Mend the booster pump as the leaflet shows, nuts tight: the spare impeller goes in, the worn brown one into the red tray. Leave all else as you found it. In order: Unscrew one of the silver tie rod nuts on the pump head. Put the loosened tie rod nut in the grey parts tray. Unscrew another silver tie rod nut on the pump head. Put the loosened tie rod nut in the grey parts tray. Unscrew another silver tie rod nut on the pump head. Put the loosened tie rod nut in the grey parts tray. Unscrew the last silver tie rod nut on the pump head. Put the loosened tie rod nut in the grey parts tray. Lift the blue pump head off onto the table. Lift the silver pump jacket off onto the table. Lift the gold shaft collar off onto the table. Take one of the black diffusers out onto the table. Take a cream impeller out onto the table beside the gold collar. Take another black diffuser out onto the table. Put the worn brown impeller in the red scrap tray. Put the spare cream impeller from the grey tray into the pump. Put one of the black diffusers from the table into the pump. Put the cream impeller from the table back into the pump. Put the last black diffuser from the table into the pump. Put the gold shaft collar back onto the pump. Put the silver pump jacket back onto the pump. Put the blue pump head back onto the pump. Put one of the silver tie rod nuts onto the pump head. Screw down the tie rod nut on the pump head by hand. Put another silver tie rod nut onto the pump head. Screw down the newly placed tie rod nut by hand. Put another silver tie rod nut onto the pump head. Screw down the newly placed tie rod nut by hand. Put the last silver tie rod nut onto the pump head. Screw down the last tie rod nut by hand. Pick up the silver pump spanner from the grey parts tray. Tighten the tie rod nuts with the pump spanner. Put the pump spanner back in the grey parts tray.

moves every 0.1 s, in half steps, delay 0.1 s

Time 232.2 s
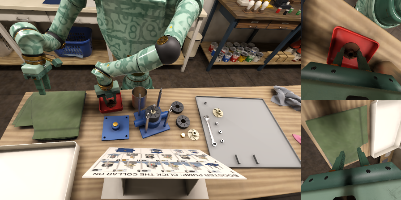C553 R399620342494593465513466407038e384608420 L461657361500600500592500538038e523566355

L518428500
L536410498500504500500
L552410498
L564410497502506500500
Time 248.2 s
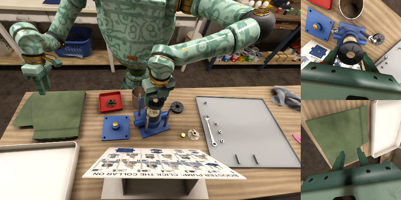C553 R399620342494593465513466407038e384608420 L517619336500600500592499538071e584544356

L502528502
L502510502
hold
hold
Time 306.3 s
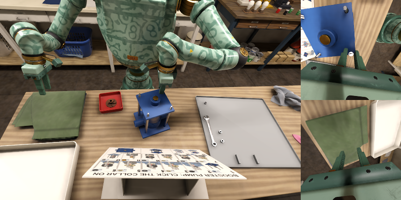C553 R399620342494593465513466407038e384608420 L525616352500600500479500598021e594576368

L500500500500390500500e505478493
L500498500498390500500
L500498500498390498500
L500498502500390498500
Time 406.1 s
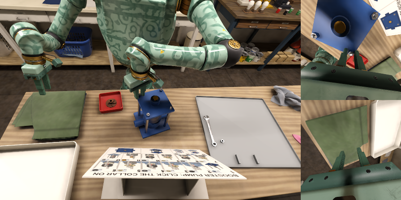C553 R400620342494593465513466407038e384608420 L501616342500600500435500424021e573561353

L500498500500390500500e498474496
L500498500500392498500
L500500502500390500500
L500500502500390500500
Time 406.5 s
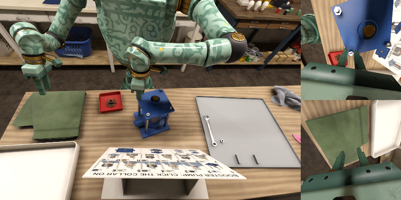C553 R400620342494593465513466407038e384608420 L501616342500600500510500400021e572555352

L500498500500390500500
L500498500500390500500e498476498
L500498502500390500500
L502498502500390500500
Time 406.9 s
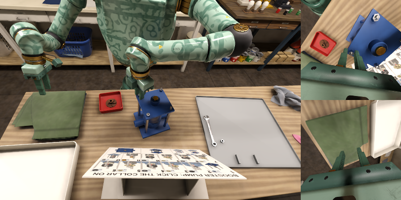C553 R399620342494593465513466407038e384608420 L501616342500600500579500438021e572549351

L500498500500390500500
L500498500500390500500
L500498502500398500500
L500498502500434500500
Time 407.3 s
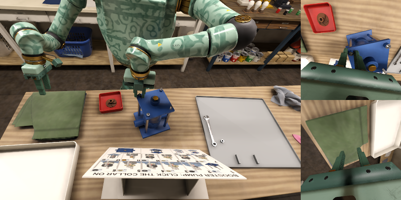C553 R399620342494593465513466407038e384608420 L501616342500600500599500514021e570542351

hold
hold
L500500500500500500479
hold
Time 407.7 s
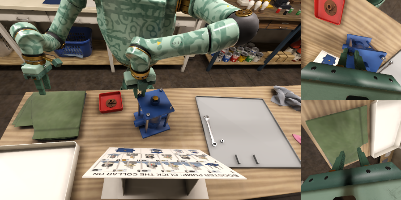C553 R399620342494593465513466407038e384608420 L501616343500600500594500533020e570541351

hold
hold
L500500502500508500500
L500500502500546500500e504522500
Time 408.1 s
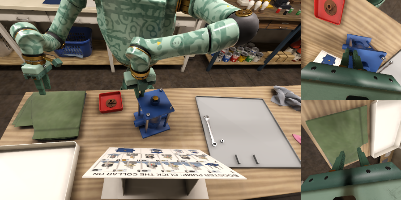C553 R400620342494593465513466407038e384608420 L501616343500600500595500531012e570542351

L500500502500588500500
L500500502500610500500
L500500500500614500500
L500500500502614500500
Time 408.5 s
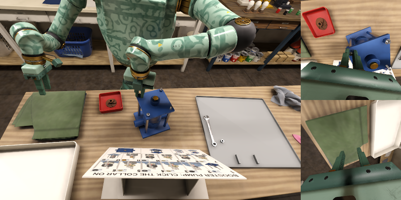C553 R400620342494593465513466407038e384608420 L501616343500600499592500461012e572548351

L498500500502612502500
L498500502500612502500
L498500502500614502500
L498500502500614500500
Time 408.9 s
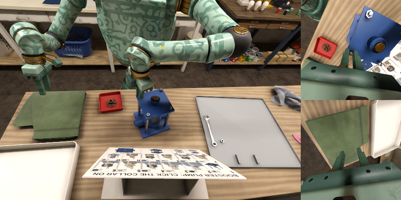C553 R400620342494593465513466407038e384608420 L501616342500600500534500406012e573554352

L498500502500612500500e500536504
L498500502500612502500
L498500502500614502500
L498502502500614500500
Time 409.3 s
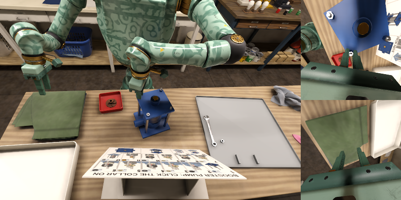C553 R399620342494593465513466407038e384608420 L501616342500600499454500411012e573560353

L498502502502614500500
L498502502502614500500
L498502504502612502500e497536506
L498502504500612502500
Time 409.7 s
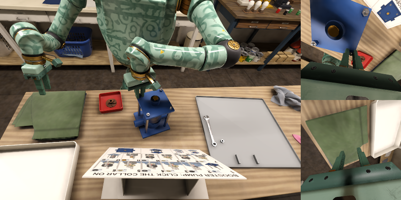C553 R399620342494593465513466407038e384608420 L501616342500600500401500484012e572566354

L498502504500612502500
L498502504500614500500
L498502504502614500500e493538509
L500502504502614500500
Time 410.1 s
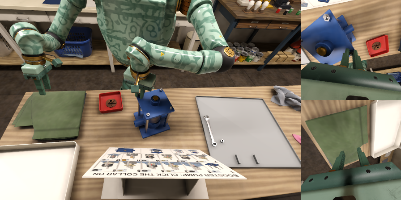C553 R399620342494593465513466407038e383609420 L501616342500600499416501554012e571573355

L500502504502612502500
L500502502502612502500
L500502502500606500500e489534513
L500502502500570500500
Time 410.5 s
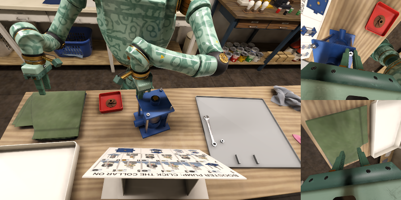C553 R400620342494593465513466407038e384608420 L501616342500600499479501598013e570579357

hold
hold
hold
L500502502500502500514
L500502502500502500511
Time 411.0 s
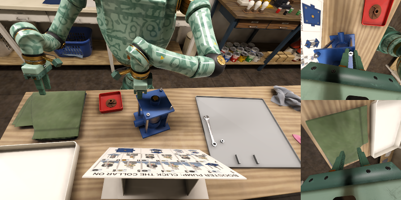C553 R400620342494593465513466407038e384608420 L501616342500600499490501600013e569580358

hold
hold
L502478500500498500500
L506444499500494500500
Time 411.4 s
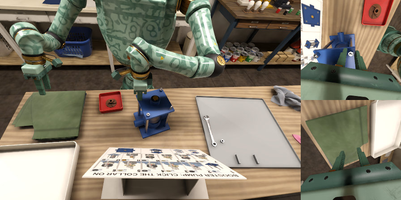C553 R399620342494593465513466407038e384608420 L501616342500600500491500600024e569579357

L531434491500472500500
L572456480500438500500
L602482473500414500500
L611496470502408500500e592476536
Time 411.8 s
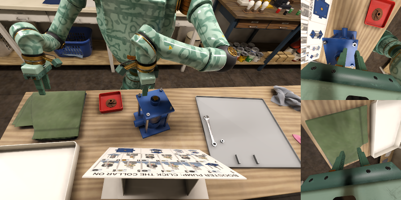C553 R399620342494593465513466407038e384608420 L511606339500600499461501592024e582568358

L609500468502406500500e585482543
L609502470500406500500e580482548
L609504470500406498500
L611508470500406498500
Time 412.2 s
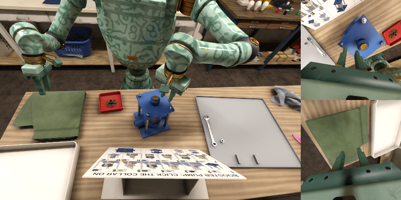C553 R399620342494593465513466407038e383609420 L534606333499600500412500547024e599564368

L609510470500406498500
L607510470500406498500
L607510470500406498500
L607510470500408500500
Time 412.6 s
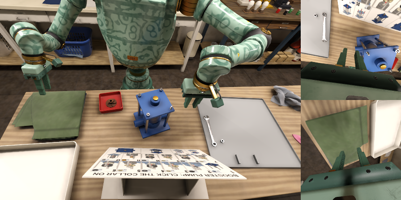C553 R399620342494593465513466407038e383609420 L557608326500600500402500479024e610560377

L609510470500408500500
L609510470500406498500
L607512470500408498500
L607514470500408498500
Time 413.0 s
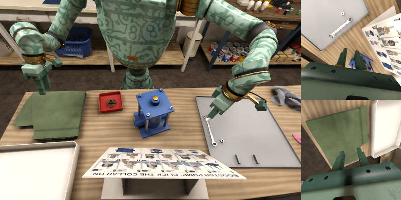C553 R400620342494593465513466407038e383609420 L580610319499600500438500421024e615558384

L600528473500414498500
L586554476500426498500
L562580481498446498500
L539598488498466498500
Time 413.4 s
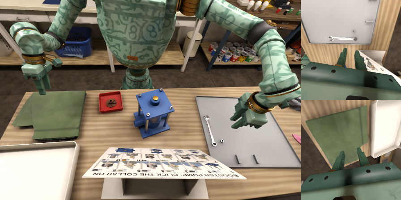C553 R400620342494593465513466407038e383609420 L600619314499600501493501400024e615561384

L523606493498480498500
L516608496500486498500
L512594497498490498500
L508574497498494498500
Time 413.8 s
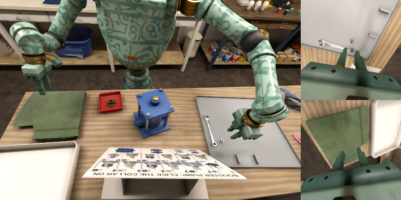C553 R400620342494593465513466407038e383609420 L606641312500600501509501400024e611569382

L502546498498496500500
L498520500
hold
hold
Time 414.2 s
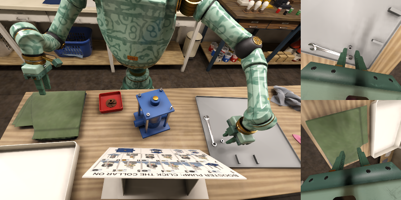C553 R400620342494593465513466407038e383608420 L607649312500600500512500401024e609572381

hold
hold
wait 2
L498522502
L496544502
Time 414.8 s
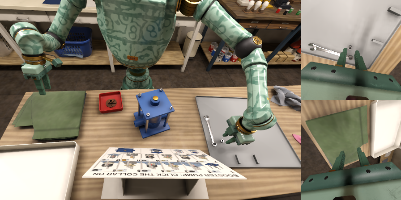C553 R400620342494593465513466407038e383608420 L607649312500600499512500401024e609573381

L496550502
L498538500
L500520500
L500506502
